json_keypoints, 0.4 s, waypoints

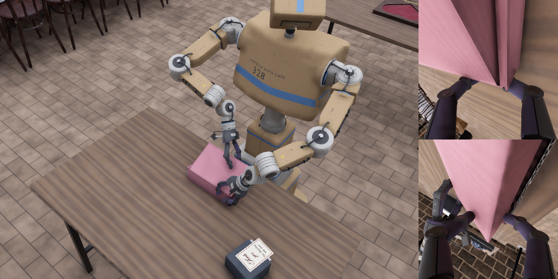R 385 44 111, 39 56 -73, -88 -1 -48, 45, tips 0 -30 146, 0 31 146. L 513 83 52, 12 -50 -86, 7 87 -49, 20, tips 0 19 146, 0 -18 147. Base. Camera 1274 591 1282, -56 -43 -71, -64 77 3
{"right": {"points": [338.3, -23.5, 198.6, 413.7, 43.8, 126.2, 356.8, 43.3, 95.4], "thumb": [0.0, -29.8, 146.1], "index": [0.0, 31.5, 146.2]}, "left": {"points": [498.4, 142.6, 154.6, 514.7, 100.4, 41.7, 511.8, 65.4, 61.5], "thumb": [0.0, 19.0, 146.0], "index": [0.0, -18.0, 147.0]}, "base": [0.0, 0.0, 0.000]}

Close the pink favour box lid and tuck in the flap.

{"right": {"points": [333.9, -24.4, 189.1, 405.1, 42.8, 116.0, 365.6, 42.4, 91.9], "thumb": [0.0, -23.7, 145.1], "index": [0.0, 22.6, 145.2]}, "left": {"points": [497.4, 142.7, 153.9, 513.6, 100.4, 41.0, 510.7, 65.5, 60.8], "thumb": [0.0, 18.5, 146.0], "index": [0.0, -18.0, 147.1]}, "base": [-0.1, 0.0, 0.000]}
